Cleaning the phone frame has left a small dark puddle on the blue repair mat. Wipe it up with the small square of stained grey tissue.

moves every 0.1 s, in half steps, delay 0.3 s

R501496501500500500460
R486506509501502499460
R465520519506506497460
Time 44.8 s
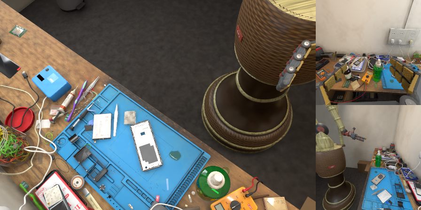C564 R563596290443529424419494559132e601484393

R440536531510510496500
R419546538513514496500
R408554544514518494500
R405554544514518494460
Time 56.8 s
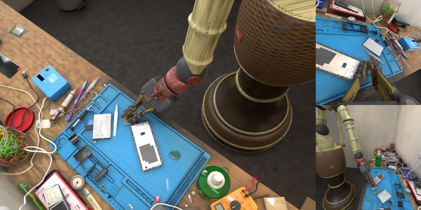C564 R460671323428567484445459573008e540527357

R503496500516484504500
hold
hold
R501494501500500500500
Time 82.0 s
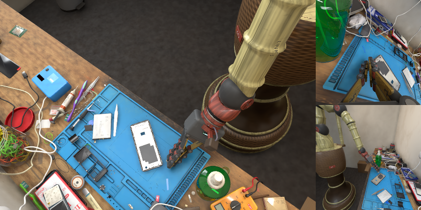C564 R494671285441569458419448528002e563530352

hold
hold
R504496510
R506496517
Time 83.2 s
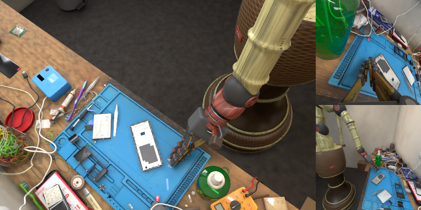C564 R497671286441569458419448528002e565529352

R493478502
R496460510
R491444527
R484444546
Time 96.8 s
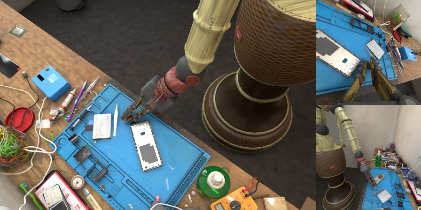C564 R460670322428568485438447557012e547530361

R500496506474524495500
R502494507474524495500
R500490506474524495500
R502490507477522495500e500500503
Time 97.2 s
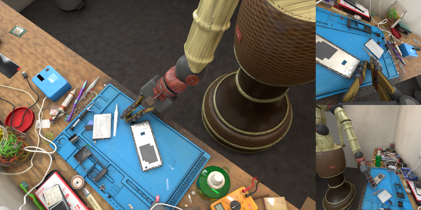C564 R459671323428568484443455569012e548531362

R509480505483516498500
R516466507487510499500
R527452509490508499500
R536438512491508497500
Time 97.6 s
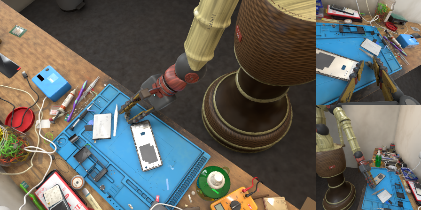C564 R460669324428568484453469583039e550530364

R544424512491508497500
R548416513493508499500
R544424512493506499500
R534442511496504499500
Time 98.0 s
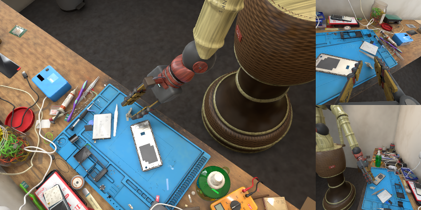C564 R466657325428567484458476587040e557519368

R519468507
hold
hold
hold
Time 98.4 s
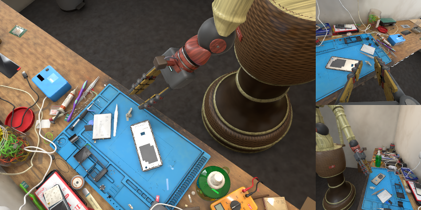C564 R474645327428567484460479589040e565509373

hold
R504494504
hold
hold
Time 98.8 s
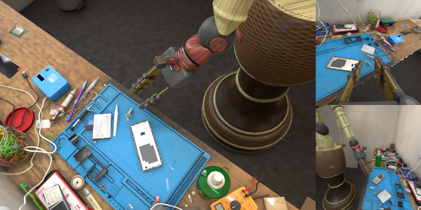C564 R473646327428568484460479589040e565509372

hold
hold
hold
hold
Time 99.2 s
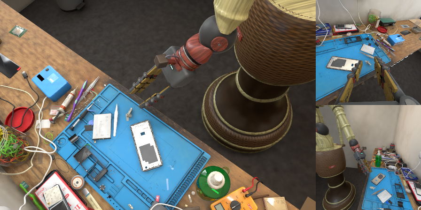C564 R474645327428567484460479589040e565509373

hold
hold
hold
hold
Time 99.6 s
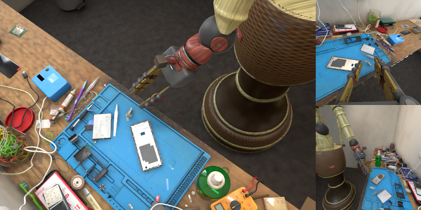C564 R474645327428567484460479589040e565509373

hold
hold
hold
hold
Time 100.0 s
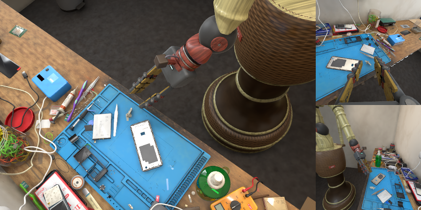C564 R474645327428567484460479589040e565509373

done
